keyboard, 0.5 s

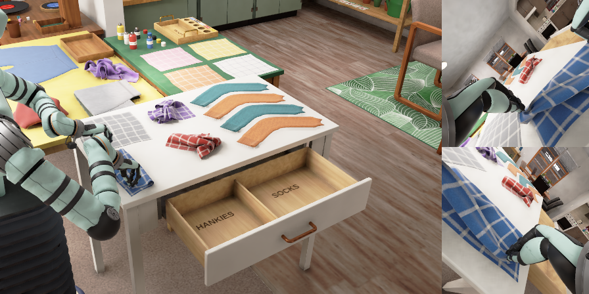R -282 982 1270, 0 100 -1, 84 0 55, 0, tips 11 35 105, 18 39 104, 4 41 106. L -386 936 1431, 34 92 21, -77 40 -49, 0, tips 9 -39 104, 17 -36 103, 6 -45 107. Base. Camera 1853, 1 55 84, 100 -2 0

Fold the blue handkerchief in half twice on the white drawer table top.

R> d15 r26 w6 L> d11 r3 w14 k5 j9
